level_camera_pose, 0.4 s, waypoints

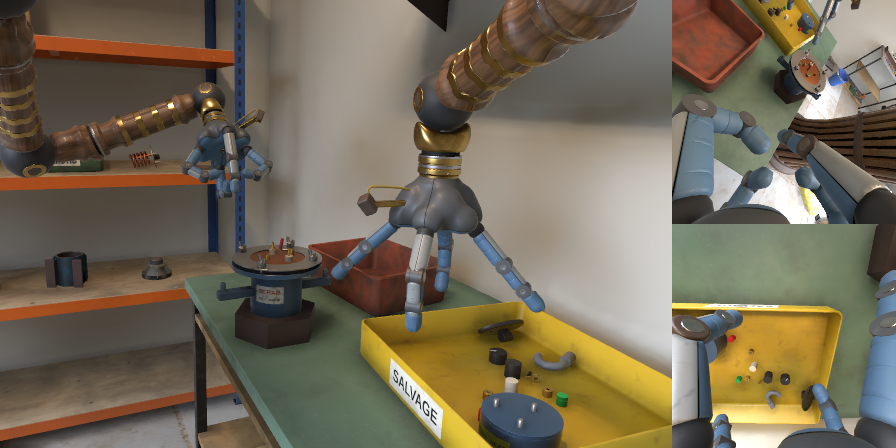R 148 271 733, 1 100 0, 39 0 92, 150, tips 0 -88 179, 146 0 158, 0 82 179, -146 0 158. L -214 182 1137, 35 65 -68, 29 -76 -58, 14, tips 0 0 178, 34 0 132, 0 -34 132, -34 0 132. Base. Camera 401, 1 22 98, 100 -4 0
R537568433501600500539500592150t500500500i500500500m500500500r500500500 L447545534535565432529424442014t500500500i500500500m500500500r500500500 B500500500

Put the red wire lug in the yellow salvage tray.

R522561444500600500525500597122t500513500m500481500 L447546534535565432529424442014t500499500
